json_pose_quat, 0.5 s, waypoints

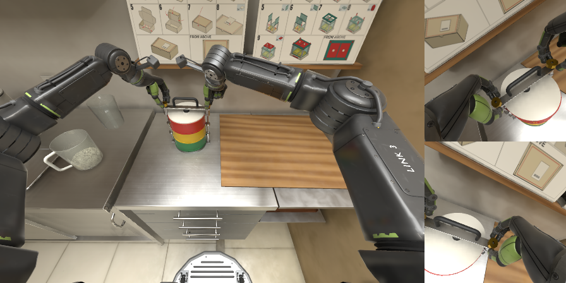R 624 19 224, 3 18 -98, 98 -19 0, 22, tips 14 29 124, 24 66 125, 6 65 124, -10 41 57, -22 41 52. L 634 197 225, -4 -19 -98, -98 18 0, 22, tips 15 -28 124, 23 -65 124, 5 -67 125, -10 -41 56, -22 -42 51. Base. Head 0 46. Camera 105 2 546, 69 0 -72, 0 -100 0
{"right": {"position": [0.624, 0.019, 0.224], "rotation": [0.061, -0.768, -0.633, -0.072], "gripper": 0.022, "thumb": [0.014, 0.029, 0.124], "index": [0.024, 0.066, 0.125], "middle": [0.006, 0.065, 0.124], "ring": [-0.010, 0.041, 0.057], "little": [-0.022, 0.041, 0.052]}, "left": {"position": [0.634, 0.197, 0.225], "rotation": [0.074, 0.636, -0.765, 0.061], "gripper": 0.022, "thumb": [0.015, -0.028, 0.124], "index": [0.023, -0.065, 0.124], "middle": [0.005, -0.067, 0.125], "ring": [-0.010, -0.041, 0.056], "little": [-0.022, -0.042, 0.051]}, "base": [0.000, 0.000, 0.000], "head": [0.000, 0.800]}

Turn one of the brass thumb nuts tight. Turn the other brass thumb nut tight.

{"right": {"position": [0.626, 0.018, 0.223], "rotation": [0.092, -0.437, -0.894, -0.039], "gripper": 0.020, "thumb": [0.014, 0.029, 0.123], "index": [0.024, 0.065, 0.125], "middle": [0.007, 0.064, 0.124], "ring": [-0.011, 0.042, 0.056], "little": [-0.021, 0.041, 0.051]}, "left": {"position": [0.636, 0.197, 0.226], "rotation": [0.043, 0.896, -0.433, 0.089], "gripper": 0.021, "thumb": [0.015, -0.029, 0.124], "index": [0.023, -0.063, 0.124], "middle": [0.005, -0.066, 0.125], "little": [-0.021, -0.041, 0.052]}, "base": [0.000, 0.000, 0.001]}
